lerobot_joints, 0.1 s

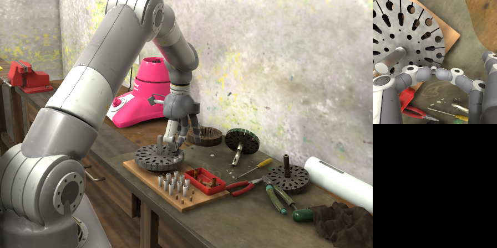R joints -38 44 11 77 -28 70 -11, 521 461 64, 0 0 -100, 74 67 0, 5, tips 0 -17 158, 30 97 176, 0 11 160, -30 96 176. Torso joints 630. Camera -4 -672 611, 41 84 -35, 91 -42 5
{"j1.pos": -38.3, "j2.pos": 43.8, "j3.pos": 10.6, "j4.pos": 77.4, "j5.pos": -27.9, "j6.pos": 70.1, "j7.pos": -11.2, "grip.pos": 3, "thumb_x.pos": 0.0, "thumb_y.pos": -17.1, "thumb_z.pos": 158.0, "index_x.pos": 30.3, "index_y.pos": 97.1, "index_z.pos": 175.7, "middle_x.pos": 0.0, "middle_y.pos": 11.4, "middle_z.pos": 159.9, "ring_x.pos": -30.3, "ring_y.pos": 96.2, "ring_z.pos": 176.1, "t1.pos": 630.1}

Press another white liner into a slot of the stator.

{"j1.pos": -38.4, "j2.pos": 44.4, "j3.pos": 10.6, "j4.pos": 77.4, "j5.pos": -27.8, "j6.pos": 69.4, "j7.pos": -10.9, "grip.pos": 0, "thumb_x.pos": 0.0, "thumb_y.pos": -12.5, "thumb_z.pos": 155.1, "index_x.pos": 30.3, "index_y.pos": 96.9, "index_z.pos": 175.8, "middle_x.pos": 0.0, "middle_y.pos": 3.6, "middle_z.pos": 155.9, "ring_x.pos": -30.3, "ring_y.pos": 96.3, "ring_z.pos": 176.0, "t1.pos": 630.0}
